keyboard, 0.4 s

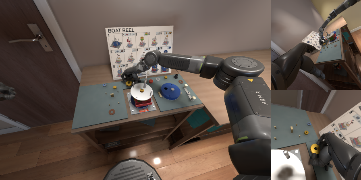R -23 440 425, -11 98 -19, -87 0 49, 21, tips 17 22 107, 17 70 108, 6 45 63, -11 43 56, -22 42 51. L -405 272 144, 40 87 31, -68 50 -53, 96, tips 15 12 123, 21 -106 124, 4 -106 125, -13 -107 122, -28 -104 102. Base. Head -13 40. Camera 458, 3 76 65, 100 -4 0

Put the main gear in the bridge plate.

R> d9 r76 s9 e1 l1 x15 thumb 0 -1 0 middle 0 -1 2 ring 0 0 1 little 1 -1 1
